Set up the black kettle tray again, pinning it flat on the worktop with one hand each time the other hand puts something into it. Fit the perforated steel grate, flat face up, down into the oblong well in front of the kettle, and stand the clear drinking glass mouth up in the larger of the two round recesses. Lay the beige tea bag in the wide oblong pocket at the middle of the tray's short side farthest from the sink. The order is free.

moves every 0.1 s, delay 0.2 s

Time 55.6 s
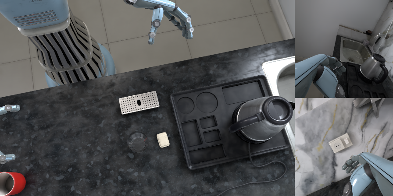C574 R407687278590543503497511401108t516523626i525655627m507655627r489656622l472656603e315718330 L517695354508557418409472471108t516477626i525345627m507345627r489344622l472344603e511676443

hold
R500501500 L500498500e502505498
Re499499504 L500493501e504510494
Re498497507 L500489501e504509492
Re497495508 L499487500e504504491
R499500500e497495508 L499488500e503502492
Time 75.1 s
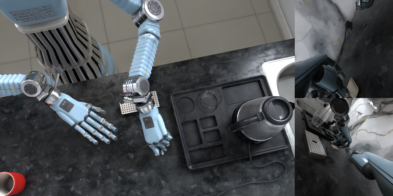C574 R446756301510599492583487446054t557640560i529705587m505718592r480706588l455675577e333713326 L513759282547588506487500599033t516452628i516374627m507431581r491437571l479440562e499721391

Lt500497500i500498500m500501501
hold
Lt499492499i500510500
Lt499489499i500512500
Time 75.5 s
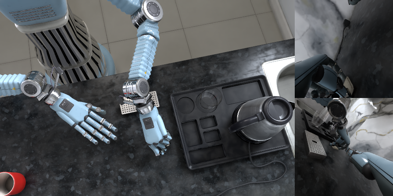C574 R446756301510599492583487446054t557640560i529705587m505718592r480706588l455675577e333713326 L513761282547588506487500599031t517450628i516374627m507431582r491437571l480440562e499721391

Lt499489499i500512500
Lt499488499i500512500
Lt499488501i500511500
Lt500488499i501505500
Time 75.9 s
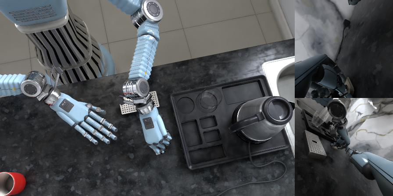C574 R446756301510599492583487446054t557640560i529705587m505718592r480706588l455675577e333713326 L513761282547588506487500599015t517440627i516387627m507430582r491437571l480440562e499721391

Lt499493501i501506500
Lt499496498i501510499m501500497r499500498l500500498
Lt499497498i501511499m501501496r500501496l501500496
Lt499495499i502514498m501501496
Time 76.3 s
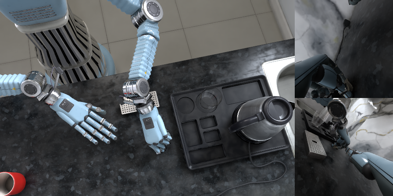C574 R446756301510599492583487446054t557640560i529705587m505718592r480706588l455675577e333713326 L513761282547588506487500599003t517431629i516392628m507431582r491437571l479440562e499721391

Lt499492497i501510499m500501496r500500496l501500496
L499500501i501508499m500501496r500500496l501500497
Lm500501496r499500496l501500497
Lt498498498i500503500m501501496r499500497l501500497
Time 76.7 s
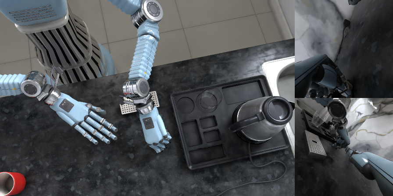C574 R446756301510599492583487446054t557640560i529705587m505718592r480706588l455675577e333713326 L513761282547588506487500599000t518427627i517400627m507432580r491438566l479439557e499721391

Lt498499499i501504500m501501496r499499498l500499498
Lm501501496r499498499
R506501504500499500500 L500493500i500503500m500500496l501500501
R517502510500497500500 L500481500r500499501
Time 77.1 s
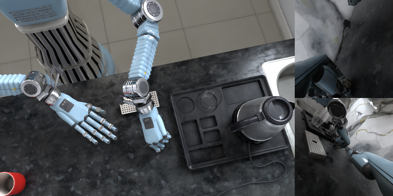C574 R446756301510599492583487446054t557640560i529705587m505718592r480706588l455675577e333713326 L513761282547588506487500599000t518425626i518403627m507433578r491438563l479439555e499721391

R528503515500495501500 L508472502500501500500m500500497
R537504520501494502500 L521472505500503500500t498499500i500501500m500499498r500499502l501500502
R542505522501493501500 L533479507500505501500m500499500r500499503l501500502
R542505523501493501500e539498502 L541491508500507501500l501500502
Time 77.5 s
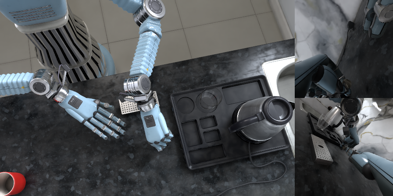C574 R457758307509599494587489451054t557640560i529705587m505718592r480706588l455675577e344714326 L517751283547588505489500599000t518425626i518403627m507432576r491437564l479439556e503715392

R541505523501493501500e540496503 L544498509500507500500m500500501r500500502l501500502
R542505523500493501500e541497506 L544499509500507500500m500501502r499500502
R542506523500493501500e541497509 L535503507500506500500l501500502
R542505523501493501500e541495511 L520510504499503500500
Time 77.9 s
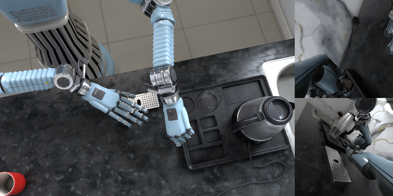C574 R476760318507600496592492461054t557640560i529705587m505718592r480706588l455675577e362713328 L536749287547588501500499600000t517426627i518403627m507431576r491437567l479439559e508707398

R540507522501494500500e540497515 L507513502m501500502r500500501
R537511521500496499500e538500518 L501508501
R529515517500498499500e531498516 Lr500500501
R517516510e521497511 Li500501500
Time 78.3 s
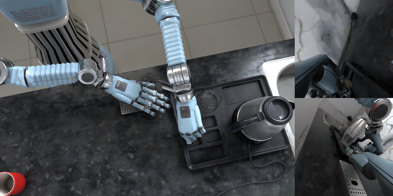C574 R494764328505600498595494470054t557640560i529705587m505718592r480706588l455675577e380710334 L542752288547588499503500600000t517426627i518403627m507431577r491437569l479439560e508707399

R507512504e510498505 L499499500
Lm500501502
R501505501
Rr502499503 L501500500
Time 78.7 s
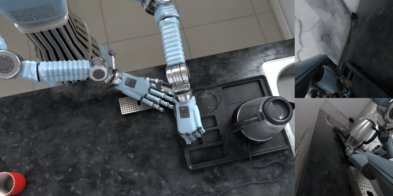C574 R499768330508600497595491470055t557640560i529705585m505718591r479707586l455675577e386710337 L541752288547588499503500600000t517426627i518402628m507431577r491437569l479439560e508708399

Rr502498503 L500500501
Rr502498503
Ri501499502r501499501 Ll501500501
R499504501r502497505
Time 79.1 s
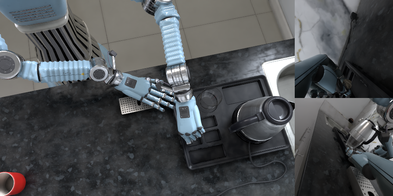C574 R499769330509600497595491470055t557640560i529705585m505718591r480708585l455675577e386710337 L541752288547588499502500600000t517426627i518402628m507431577r491437569l479439560e508708399

R498504501m500499502r502496506
R498504501i502499501r502496507
Ri502498503
Ri502498502
Ri502498503m500498503r502496508
Ri502498503 L500504500500501500500
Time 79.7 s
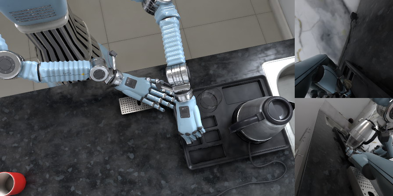C574 R499769330509600497595491470055t557640560i529705586m505718591r480707585l455675577e386711337 L541752288547588499502500600000t517426627i518402628m507431577r491437569l479439561e508708399

R498505502r502495508 L500513500
L500517501
Ri501498503 L500514501
Rr502495508 L500509501t499500500i500499500m500500502
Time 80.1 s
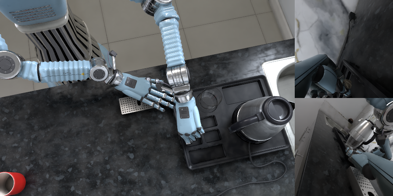C574 R500769330509600497595490470054t557640560i529704586m505718592r480707586l455675577e386711337 L541757288547588499503500600000t517426627i518402628m507431577r491437569l479439561e508710399

Ri501498504 Lt499507502i499490500r500500501
R498506502i502498504r502495509 Lt499511502i499481500m500500503r500500502l501500501
Lt499511501i498480500
hold
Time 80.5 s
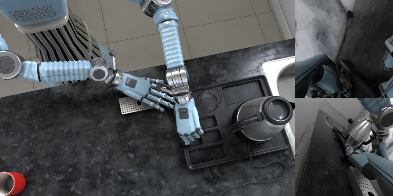C574 R500769330509600497595490470054t557640560i529704587m505718592r480707586l455675577e386711338 L541759288547588499503500600003t517432628i517393628m507431578r491437570l479439562e507711399

L500500500t500504499i500494499m500500502
Rm499500501r502494509
Ri502498503 Lt500501499
Lt499502499
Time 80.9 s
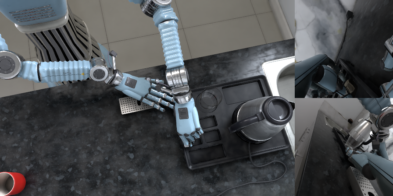C574 R500769330510599497595490469054t557640560i529704587m505718592r480707587l455675577e386711338 L541759288547588499503500600020t517441628i516379627m507430581r491437571l480439562e507711399

Rm499500500r502494509
R497506502m500499500
Rr502494510
Ri502499502
hold
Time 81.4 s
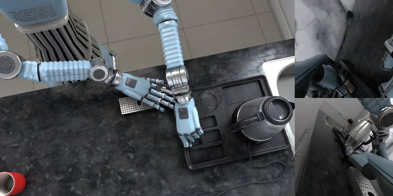C574 R500769330510599497595490470054t557640560i529704587m504718592r480706587l455675577e386711338 L541759288547588499503500600022t517443628i516379627m507430582r491437571l480439562e507711399

Rm501499502
R494499501502500504500e501487494 L500493500
R489486499502500505500r501493511 L500480500
R477480493502502504500m500501500 L494470503
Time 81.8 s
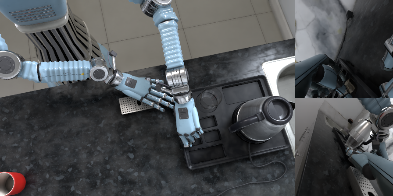C574 R499768330509600497595490469054t557640560i530704587m505717593r481706588l455675577e385710337 L541758288547588499503500600022t517443628i516379627m507430582r491437571l480439562e507710399

R463483483501504501500i499500499m500501498r499501498 L486467510500498500500
R454490476500506500500i498501498r499505492 L476475517500497500500
R451493474500507500500r499505492e454499482 L467490523500495501500
R451494475500507499500r499504494e454498485 L463500528500494501500i500501500
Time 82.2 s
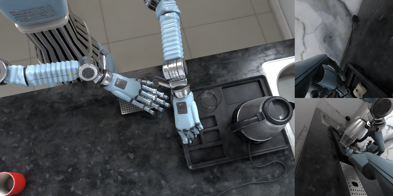C574 R485761324507600497593492464054t557640560i530703588m505717592r481702593l455675577e372707328 L535746292547588499501500600022t517443628i516379627m507430582r491437571l480439562e510705405

R452494475500507499500 L462503529501494501500
R452494475499507499500 L461503528501494501500
R452494475499507499500 L461504528501494501500
R458495478500506500500 L461504529501494501500t500499500
